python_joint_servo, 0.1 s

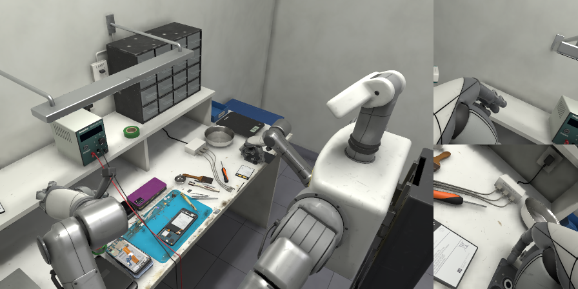R joints 1 16 9 122 16 -88 -2, 511 -402 8, 0 -6 -100, 100 4 -1, 36, tips 13 15 126, 16 87 127, 7 47 76, -11 44 67. L joints 12 63 28 114 -111 70 -111, 575 405 395, 52 -64 -57, -81 -59 -8, 104, tips 9 10 133, 25 -112 135, 7 -113 135, -11 -113 131. Torso joints 689. Camera -2 705 964, 44 -68 -59, -82 -57 5
right.servo_j([0.026, 0.271, 0.150, 2.129, 0.283, -1.528, -0.037])
right.gripper.move(0.036)
right.move_thumb(0.013, 0.015, 0.126)
right.move_index(0.016, 0.087, 0.127)
right.move_middle(0.007, 0.047, 0.076)
right.move_ring(-0.011, 0.044, 0.067)
left.servo_j([0.207, 1.092, 0.495, 1.993, -1.944, 1.224, -1.936])
left.gripper.move(0.104)
left.move_thumb(0.009, 0.010, 0.133)
left.move_index(0.025, -0.112, 0.135)
left.move_middle(0.007, -0.113, 0.135)
left.move_ring(-0.011, -0.113, 0.131)
torso.move(0.689)

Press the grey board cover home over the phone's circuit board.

right.servo_j([0.031, 0.272, 0.149, 2.144, 0.276, -1.547, -0.025])
right.gripper.move(0.021)
right.move_thumb(0.014, 0.021, 0.126)
right.move_index(0.017, 0.079, 0.125)
right.move_middle(0.007, 0.047, 0.073)
right.move_ring(-0.011, 0.044, 0.065)
left.servo_j([0.207, 1.092, 0.496, 1.992, -1.943, 1.224, -1.937])
